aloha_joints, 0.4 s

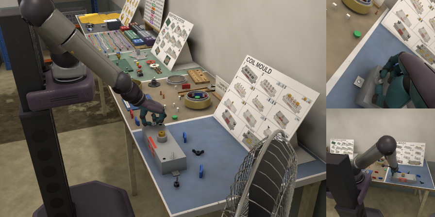R joints 103 51 50 124 -26 4 -45, 339 -268 57, 0 -1 -100, 100 0 0, 7, tips 18 30 107, 18 61 108, 6 44 68, -10 41 60, -21 40 54. Torso joints 696. Base. Camera 46 -1335 706, 26 85 -46, 95 -32 -4
[1.791, 0.886, 0.870, 2.162, -0.458, 0.062, -0.781, 0.07, 0.018, 0.030, 0.107, 0.018, 0.061, 0.108, 0.006, 0.044, 0.068, -0.010, 0.041, 0.060, -0.021, 0.040, 0.054, 0.696, 0.000, 0.000, 0.000]

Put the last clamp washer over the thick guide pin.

[1.773, 0.905, 0.844, 2.159, -0.467, 0.041, -0.787, 0.00, 0.017, 0.033, 0.105, 0.019, 0.057, 0.106, 0.006, 0.044, 0.067, -0.010, 0.042, 0.059, -0.021, 0.040, 0.054, 0.696, 0.000, 0.000, 0.000]
